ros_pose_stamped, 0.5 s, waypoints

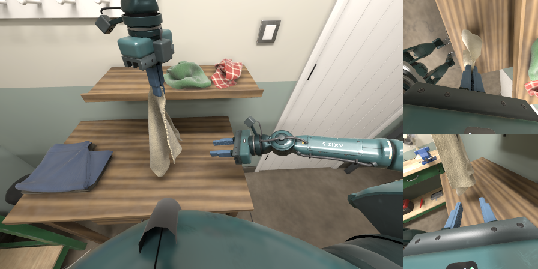R 427 -130 993, 41 83 -39, 90 -44 -1, 40. L 468 22 1211, 0 1 -100, 80 -60 0, 3. Base. Head -12 46. Camera 109 -16 1404, 68 -14 -72, -20 -98 0
right_pose: {position: {x: 0.4266, y: -0.1299, z: 0.9929}, orientation: {x: -0.710, y: -0.438, z: -0.468, w: 0.293}}
right_gripper: {position: 0.0396}
left_pose: {position: {x: 0.4679, y: 0.0215, z: 1.2114}, orientation: {x: -0.893, y: -0.450, z: -0.002, w: 0.002}}
left_gripper: {position: 0.0027}
base: {forward: 0.0000, left: 0.0000, turn_left: 0.000}
head: {pan: -0.202, tilt: 0.798}

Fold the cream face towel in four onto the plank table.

right_pose: {position: {x: 0.4675, y: -0.0524, z: 1.0061}, orientation: {x: -0.706, y: -0.424, z: -0.486, w: 0.295}}
right_gripper: {position: 0.0356}
left_pose: {position: {x: 0.4677, y: 0.0215, z: 1.2116}, orientation: {x: -0.892, y: -0.451, z: -0.002, w: 0.002}}
left_gripper: {position: 0.0003}
base: {forward: 0.0000, left: 0.0002, turn_left: 0.000}
